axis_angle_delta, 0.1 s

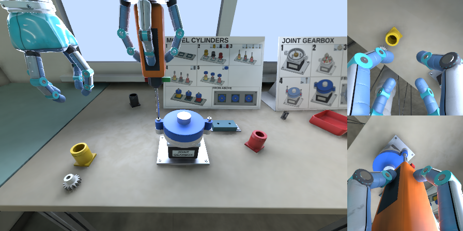R 425 39 1111, 0 0 -100, 100 -1 0, 35, tips 0 -24 122, 23 0 122, 0 24 122, -25 0 122. L 417 217 1046, -1 1 -100, 100 1 -1, 46, tips 0 30 123, 29 0 123, 0 -29 123, -30 0 123. Base. Head 0 35. Camera 163 0 1159, 82 0 -57, 0 -100 0

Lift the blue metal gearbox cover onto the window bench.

right position: 0.0 -0.1 -0.8; rotation: -0.65 0.72 0.23 0.4; gripper: 2.0; thumb: 0.0 2.7 -1.5; index: -3.6 0.0 -2.4; middle: 0.0 -3.6 -2.4; ring: 3.7 0.0 -2.3
left position: 0.1 0.0 0.0; rotation: -0.14 0.99 0.02 0.1; gripper: 4.5; thumb: 0.0 0.0 0.0; index: 0.0 0.0 0.0; middle: 0.0 0.0 0.0; ring: 0.1 0.0 0.0
head: 0.2 0.0
